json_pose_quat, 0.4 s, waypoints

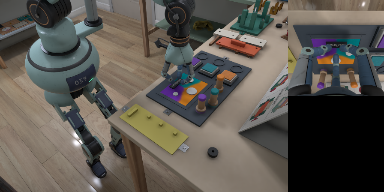R 443 172 30, 0 0 -100, 47 88 0, 24, tips 0 -22 145, 17 10 143, -16 9 143. Base. Camera 822 -320 541, -55 47 -69, 70 70 -9
{"arm": {"position": [0.443, 0.172, 0.030], "rotation": [0.000, -0.241, -0.970, 0.000], "gripper": 0.024, "thumb": [0.000, -0.022, 0.145], "index": [0.017, 0.010, 0.143], "middle": [-0.016, 0.009, 0.143]}, "base": [0.000, 0.000, 0.000]}

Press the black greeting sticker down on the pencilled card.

{"arm": {"position": [0.448, 0.170, 0.019], "gripper": 0.039, "thumb": [0.000, -0.028, 0.146], "index": [0.024, 0.014, 0.147], "middle": [-0.024, 0.014, 0.146]}}
